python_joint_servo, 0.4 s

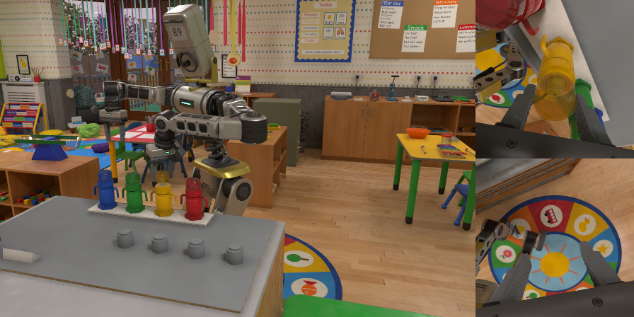R joints 96 57 -85 126 -81 96 39, 348 -200 222, 0 0 -100, 50 -86 0, 65. L joints 77 71 -79 130 -85 79 -35, 331 209 161, -1 -27 -96, 100 -3 0, 51. Torso joints 421. Base. Camera 857 1361 571, -57 -77 -27, -80 59 0
right.servo_j([1.683, 0.993, -1.486, 2.191, -1.419, 1.677, 0.682])
right.gripper.move(0.065)
left.servo_j([1.347, 1.246, -1.374, 2.261, -1.481, 1.374, -0.608])
left.gripper.move(0.051)
torso.move(0.421)
base.move(0.000, 0.000, 0.000)

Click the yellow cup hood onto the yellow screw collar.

left.servo_j([1.316, 1.247, -1.390, 2.259, -1.516, 1.345, -0.614])
left.gripper.move(0.041)
